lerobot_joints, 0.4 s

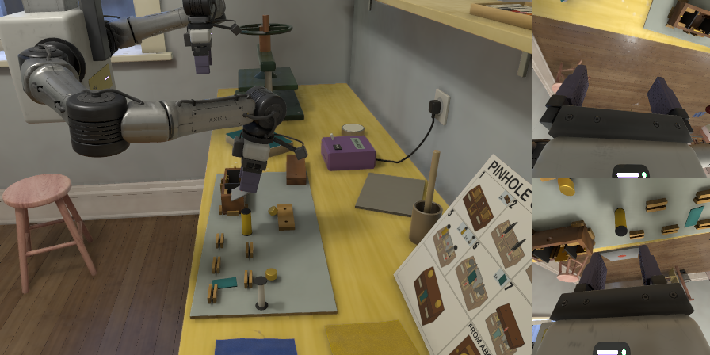R joints 83 61 -88 90 93 -98 29, 506 -421 152, -23 -1 -97, -1 -100 1, 52. L joints 99 17 -79 111 103 -99 97, 395 -10 322, 0 0 -100, 0 -100 0, 94. Torso joints 292. Base. Camera 507 -1302 607, 4 89 -46, 100 -6 -3
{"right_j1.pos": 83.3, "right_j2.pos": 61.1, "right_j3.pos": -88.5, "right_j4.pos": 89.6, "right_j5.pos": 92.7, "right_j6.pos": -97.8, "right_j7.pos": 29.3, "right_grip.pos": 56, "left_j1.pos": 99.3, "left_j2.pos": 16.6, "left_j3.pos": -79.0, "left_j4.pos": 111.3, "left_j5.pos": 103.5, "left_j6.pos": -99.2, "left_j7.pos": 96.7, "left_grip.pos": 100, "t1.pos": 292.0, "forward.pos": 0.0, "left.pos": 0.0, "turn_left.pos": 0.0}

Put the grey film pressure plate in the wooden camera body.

{"right_j1.pos": 81.0, "right_j2.pos": 64.1, "right_j3.pos": -86.2, "right_j4.pos": 107.6, "right_j5.pos": 81.7, "right_j6.pos": -84.5, "right_j7.pos": 44.9, "right_grip.pos": 45, "left_j1.pos": 99.3, "left_j2.pos": 16.6, "left_j3.pos": -79.1, "left_j4.pos": 111.3, "left_j5.pos": 103.4, "left_j6.pos": -99.2, "left_j7.pos": 96.7, "left_grip.pos": 100, "t1.pos": 292.0, "forward.pos": 0.1, "left.pos": 0.0, "turn_left.pos": 0.0}
